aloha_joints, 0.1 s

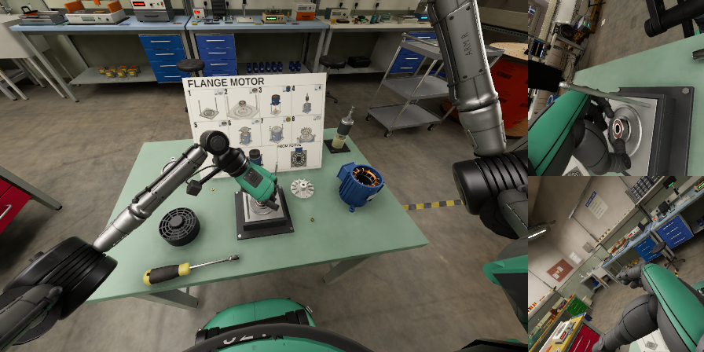R joints 67 45 -23 102 -92 47 -109, 570 -116 519, 9 99 -8, 99 -8 11, 96, tips 15 -12 123, 21 106 124, 4 106 125, -13 107 122, -28 104 102. L joints 49 17 -51 97 76 -87 -81, 409 -62 60, 23 -19 -95, 71 71 3, 21, tips 17 -22 106, 17 -72 108, 6 -44 74, -10 -41 65, -22 -39 59. Torso joints 246. Base. Head -9 42. Camera 134 -14 495, 64 -12 -76, -16 -99 2
[0.848, 0.299, -0.884, 1.697, 1.323, -1.520, -1.421, 0.22, 0.017, -0.022, 0.106, 0.017, -0.072, 0.108, 0.006, -0.044, 0.074, -0.010, -0.041, 0.065, -0.022, -0.039, 0.059, 1.167, 0.788, -0.403, 1.778, -1.598, 0.814, -1.900, 1.00, 0.015, -0.012, 0.123, 0.021, 0.106, 0.124, 0.004, 0.106, 0.125, -0.013, 0.107, 0.122, -0.028, 0.104, 0.102, 0.246, 0.000, 0.000, 0.000, -0.164, 0.741]

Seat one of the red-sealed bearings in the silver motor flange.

[0.852, 0.294, -0.863, 1.682, 1.354, -1.523, -1.433, 0.22, 0.017, -0.022, 0.106, 0.017, -0.072, 0.108, 0.006, -0.044, 0.074, -0.010, -0.040, 0.066, -0.021, -0.039, 0.059, 1.167, 0.788, -0.403, 1.779, -1.598, 0.814, -1.900, 1.00, 0.015, -0.012, 0.123, 0.021, 0.106, 0.124, 0.004, 0.106, 0.125, -0.013, 0.107, 0.122, -0.028, 0.104, 0.102, 0.246, 0.000, 0.000, 0.000, -0.164, 0.740]
